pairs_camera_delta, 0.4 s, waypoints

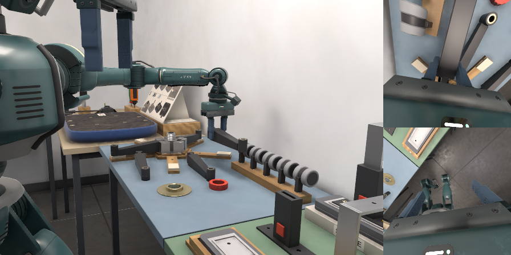R -113 -93 488, -1 98 20, -14 20 -97, 110. L 90 28 1235, -1 98 20, -89 8 -45, 37. Base. Camera 391, 1 -98 -20

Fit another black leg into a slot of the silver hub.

R: position x=+0 y=+0 z=+0 | L: position x=-55 y=-32 z=+78 rotation rx=-0.6 ry=-27.2 rz=-5.8 grip=-9 | base forward=+0 left=+0 turn_left=+0.0
